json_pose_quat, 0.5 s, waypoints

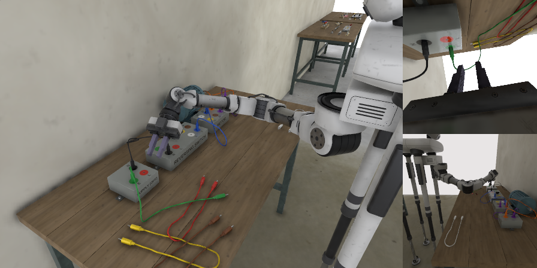R 733 206 136, -17 82 -54, -98 -21 0, 24. Base. Camera 229 742 646, 44 -73 -52, -85 -52 0
{"arm": {"position": [0.733, 0.206, 0.136], "rotation": [0.302, -0.683, 0.552, 0.372], "gripper": 0.024}, "base": [0.000, 0.000, 0.000]}

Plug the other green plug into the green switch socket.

{"arm": {"position": [0.669, 0.182, 0.154], "rotation": [0.169, -0.829, 0.327, 0.421], "gripper": 0.030}}
